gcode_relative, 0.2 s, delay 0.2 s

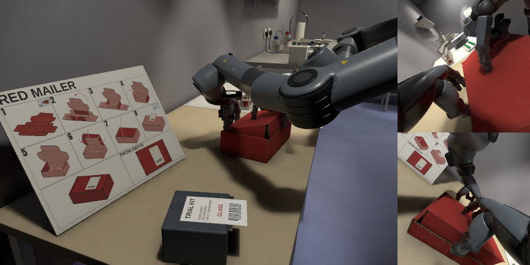R 495 40 102, 12 0 -99, 99 2 12, 52, tips 17 1 124, 28 95 125, 6 44 73, -13 41 64. L 624 48 59, -3 -18 -98, -15 97 -17, 46, tips 17 -15 124, 26 -78 125, 6 -78 125, -13 -40 67. Base. Camera 185 910 404, 51 -78 -36, -84 -55 -1

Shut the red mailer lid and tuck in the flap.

T1 G91 G1 X-0.9 Y0.1 Z-1.0 A0.0 B4.2 C-0.2 S57.5
T2 G91 G1 X15.2 Y13.9 Z25.7 A0.0 B0.0 C0.0 S44.5
T2 M100 (thumb) -0.1 -0.8 -1.0
